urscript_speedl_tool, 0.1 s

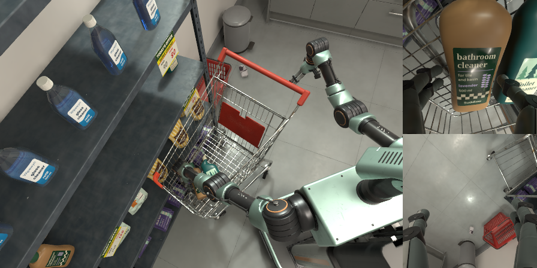R 382 1125 787, 0 100 0, -94 0 -34, 126, tips 0 -75 146, 12 74 147, -12 74 147. L -221 1439 343, 23 96 -15, 91 -16 38, 86, tips 0 53 145, 12 -51 147, -12 -51 147. Camera 1987, -12 90 41, 99 13 0

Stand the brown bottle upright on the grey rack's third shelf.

speedl(in_tool([-0.011, 0.003, 0.006, 0.00, 0.00, 0.00]), a=5) # right
rq_move(0) # right
set_thumb([0.000, 0.000, 0.000]) # right
set_index([0.000, 0.000, 0.000]) # right
set_middle([0.000, 0.000, 0.000]) # right
speedl(in_tool([0.012, -0.003, 0.006, 0.00, 0.00, 0.00]), a=5) # left
rq_move(80) # left
set_thumb([0.000, 0.000, 0.000]) # left
set_index([0.000, 0.000, 0.000]) # left
set_middle([0.000, 0.000, 0.000]) # left
